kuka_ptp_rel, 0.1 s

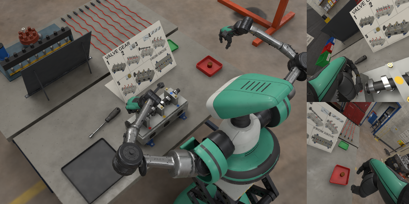R joints 115 87 -81 114 -103 86 -140, 472 -399 251, 0 0 -100, 97 -25 0, 23, tips 15 21 125, 15 73 125, 6 44 74, -10 40 66, -21 39 59. L joints 140 57 -124 126 72 -74 86, 483 199 154, -1 0 -100, -96 -29 1, 0, tips 18 -35 105, 18 -56 108, 7 -45 63, -10 -42 56, -22 -41 51. Torso joints 226. Base. Camera -263 698 1404, 47 -38 -80, -65 -76 -2

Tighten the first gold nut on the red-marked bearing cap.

R: PTP_REL {A1 0.02, A2 -0.01, A3 0.01, A4 0.05, A5 -0.01, A6 0.04, A7 0.05}
R: GRIP(22.6)
L: PTP_REL {A1 -1.07, A2 3.67, A3 0.81, A4 -0.87, A5 3.53, A6 5.85, A7 -14.67}
L: GRIP(0.0)
